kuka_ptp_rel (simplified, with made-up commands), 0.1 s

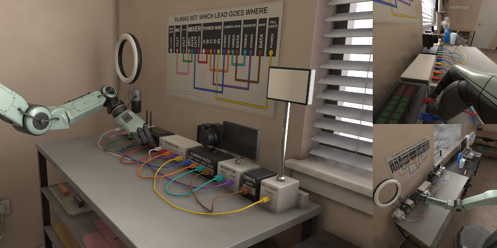R joints -31 46 58 -47 -95 123, 786 221 844, 54 1 -84, 1 -100 -1, 2, tips 19 41 149, 22 71 150, 8 54 76, -14 52 68. Torso joints 524. Base. Camera 332 -1006 1217, 44 87 -22, 89 -45 3

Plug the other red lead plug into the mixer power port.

PTP_REL {A1 -0.06, A2 -0.28, A3 0.96, A4 -0.06, A5 -0.51, A6 -0.46}
GRIP(3.6)
SET_thumb({thumb_x 0.4, thumb_y -1.2, thumb_z 0.2})
SET_index({index_x -0.1, index_y 1.4, index_z 0.1})
